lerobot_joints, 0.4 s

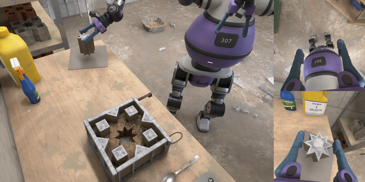R joints 46 116 -76 109 22 -43 -75, 333 -772 1020, 46 -73 -50, -85 -53 0, 86. L joints 110 2 -79 89 -70 101 -89, 371 -64 1172, 0 0 -100, 0 -100 0, 100. Torso joints 260. Camera 1174 -328 1570, -67 -11 -73, -20 98 4
{"right_j1.pos": 45.9, "right_j2.pos": 115.5, "right_j3.pos": -76.3, "right_j4.pos": 109.0, "right_j5.pos": 21.8, "right_j6.pos": -43.5, "right_j7.pos": -75.0, "right_grip.pos": 86, "left_j1.pos": 109.6, "left_j2.pos": 1.6, "left_j3.pos": -78.9, "left_j4.pos": 89.1, "left_j5.pos": -70.2, "left_j6.pos": 101.2, "left_j7.pos": -88.6, "left_grip.pos": 100, "t1.pos": 260.3}

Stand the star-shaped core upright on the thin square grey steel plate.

{"right_j1.pos": 45.9, "right_j2.pos": 114.8, "right_j3.pos": -77.6, "right_j4.pos": 108.9, "right_j5.pos": 20.0, "right_j6.pos": -43.6, "right_j7.pos": -73.3, "right_grip.pos": 77, "left_j1.pos": 109.6, "left_j2.pos": 1.8, "left_j3.pos": -78.9, "left_j4.pos": 89.4, "left_j5.pos": -70.2, "left_j6.pos": 101.2, "left_j7.pos": -88.5, "left_grip.pos": 100, "t1.pos": 260.6}
